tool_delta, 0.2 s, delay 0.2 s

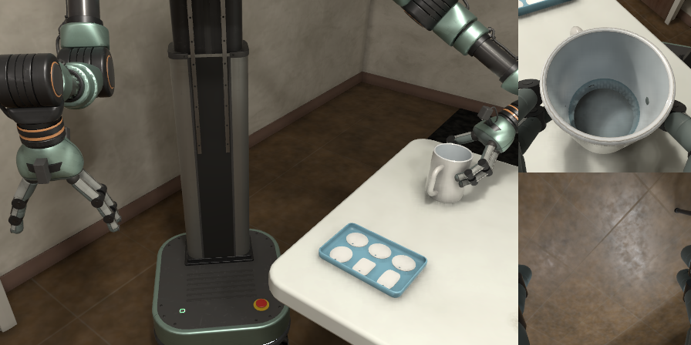R -301 476 608, 0 100 0, 99 0 11, 126, tips 0 -75 146, 12 74 147, -12 74 147. L 422 562 913, -76 62 -22, -28 0 96, 72, tips 0 46 145, 12 -43 147, -12 -43 146. Camera 632, 0 53 85, 100 0 0

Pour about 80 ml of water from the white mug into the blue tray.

R500500500500500500500 L522490490500500500485t500464491i500529495m500529495
